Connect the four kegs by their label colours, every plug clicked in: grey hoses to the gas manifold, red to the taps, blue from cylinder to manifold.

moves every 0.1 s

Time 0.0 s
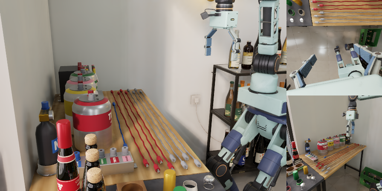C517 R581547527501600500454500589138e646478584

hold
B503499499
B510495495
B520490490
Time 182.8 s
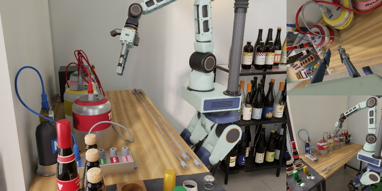C517 R479567555480589460509543590031e572476607

R544526470483514475500
R540531461484515477500
R538534457485516478500
R538535456487517479500
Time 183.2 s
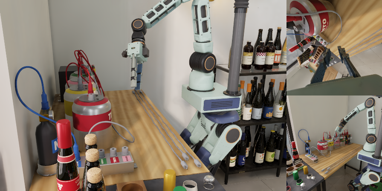C517 R497581538498581442546552572031e569476605

R538535455489517479500
R539535455490517480500
R537534456492517480500
R538534455495517479500e481509472
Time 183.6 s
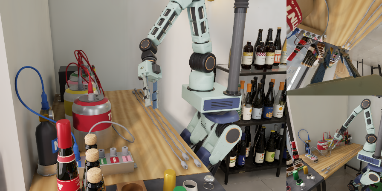C517 R514596519506573432577541550031e561479597

R538535454496516479500e480512467
R539535454497515479500
R537534455498514478500
R532534460498511481500
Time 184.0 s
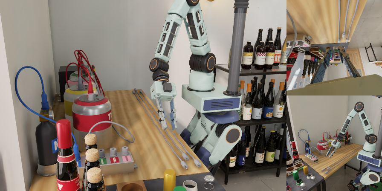C517 R530611499513568428594514530031e552485582

R527535466498508484500
R520534475499506489500
R510530484499503494500
R505523491
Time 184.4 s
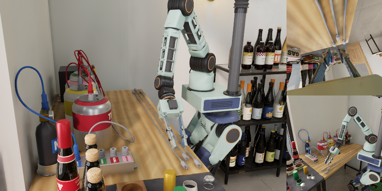C517 R538625490517564426597500523031e543496567

R501515496
R500506499
R500502500
hold
hold
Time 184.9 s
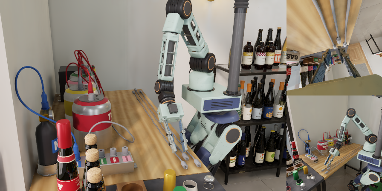C517 R538627489517564425597500523031e541499564

R502502491
R503505482500500500497
R504508477
R503509476
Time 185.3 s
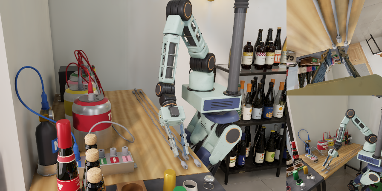C517 R539629483517564425597500523028e541502560

R502511481
R500513489
R498511496
R498509499
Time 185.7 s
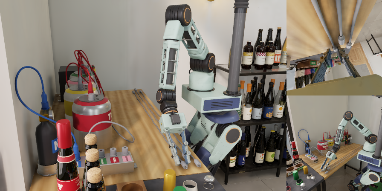C517 R539635477517564425597500523028e540507556

hold
R500503501500501500472
hold
R500503500501500500500
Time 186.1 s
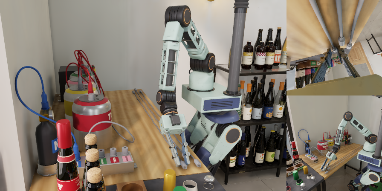C517 R539635477517564425597500523024e539508555

R498503500
hold
hold
hold
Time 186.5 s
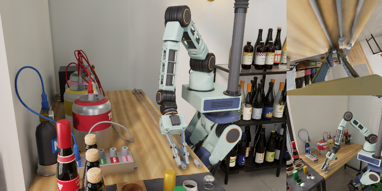C517 R539635477518564425597500523016e539508555

hold
R498497500
R498490500
R496480501
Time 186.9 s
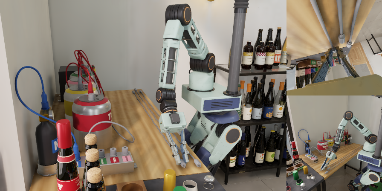C517 R539632477517564425597500523016e540506556

R491474502e508481516
R481474503501498502500
R472477503503497503500
R465481504505496504500
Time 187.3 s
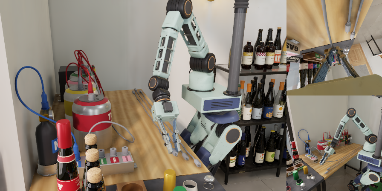C517 R529621478517567428597502526016e542499564

R460483504506495507500
R458483504507494509500
R459483503509492511500
R459482502511490513500
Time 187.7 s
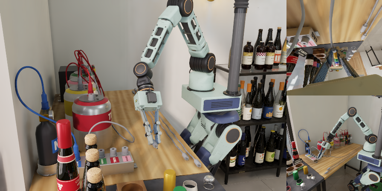C517 R511614480515578439592512537016e543497567

R459482502512489515500
R460484501514488517500e515505481
R462486499516486518500e515509476
R465489496518484520500e514513473
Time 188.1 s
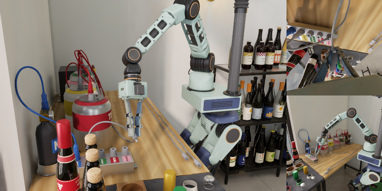C517 R493606480503591459577523559016e548499559

R466492495518483523500e515516472
R469494494520482525500
R472496493522480526500
R473498492524478528500
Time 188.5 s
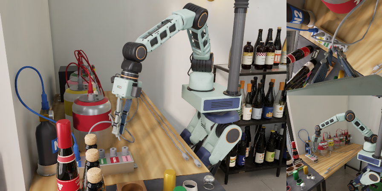C517 R479604477475596486547525585016e555507547

R474500491525477530500
R479503491524478528500
R483506493521480525500
R488510496515486518500
